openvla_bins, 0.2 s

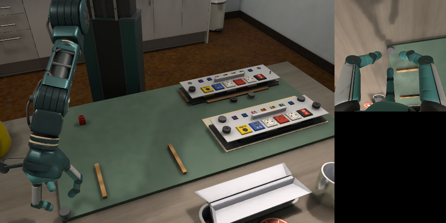R -270 205 737, 1 79 61, 30 -58 76, 48, tips 0 -32 152, 28 16 152, -27 16 152. Base. Camera 1457, -1 -79 -61

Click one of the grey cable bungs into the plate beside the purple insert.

129 138 136 128 128 128 82 128 128 128 128 128 128 128 128 128 128 128 128
